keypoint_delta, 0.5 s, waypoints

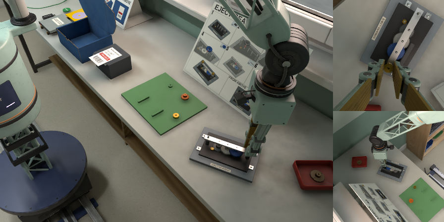R 250 679 505, -1 100 0, 7 0 100, 20. Camera 757, 0 72 69, 100 0 0

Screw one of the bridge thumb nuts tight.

R500500500501500487503500517
